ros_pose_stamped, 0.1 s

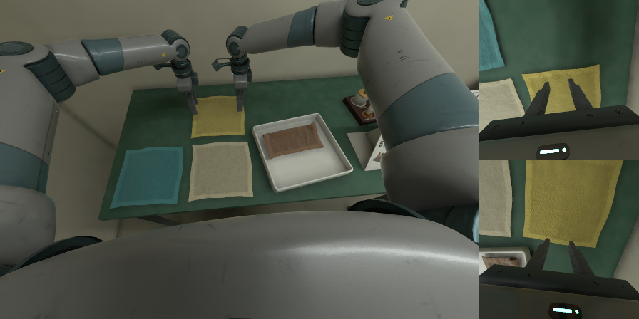R 685 -76 80, -1 0 -100, 100 -4 -1, 49. L 693 128 79, 0 0 -100, 100 -4 0, 49. Base. Head -7 63. Camera 120 -7 646, 45 -6 -89, -12 -99 0
right_pose: {position: {x: 0.6848, y: -0.0760, z: 0.0801}, orientation: {x: -0.722, y: -0.692, z: 0.002, w: 0.003}}
right_gripper: {position: 0.0491}
left_pose: {position: {x: 0.6927, y: 0.1276, z: 0.0789}, orientation: {x: -0.720, y: -0.694, z: 0.001, w: 0.002}}
left_gripper: {position: 0.0486}
base: {forward: 0.0000, left: 0.0000, turn_left: 0.000}
head: {pan: -0.121, tilt: 1.100}

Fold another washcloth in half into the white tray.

right_pose: {position: {x: 0.6852, y: -0.0748, z: 0.0565}, orientation: {x: -0.722, y: -0.692, z: 0.001, w: 0.003}}
left_pose: {position: {x: 0.6934, y: 0.1286, z: 0.0553}, orientation: {x: -0.720, y: -0.694, z: 0.000, w: 0.002}}
left_gripper: {position: 0.0491}
base: {forward: 0.0001, left: 0.0001, turn_left: 0.000}
